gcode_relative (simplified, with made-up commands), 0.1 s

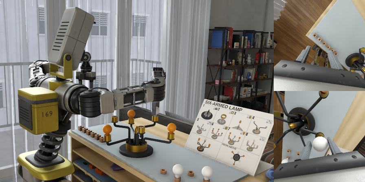R 549 -90 209, -2 0 -100, 87 49 -2, 54. L 391 349 268, 0 0 -100, 43 -90 0, 60. Base. Camera -585 -1176 613, 66 73 -18, 74 -67 3

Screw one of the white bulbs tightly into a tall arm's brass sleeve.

T1 G91 G1 X0.4 Y0.2 Z-0.2 A0.1 B0.0 C0.2 S53.6
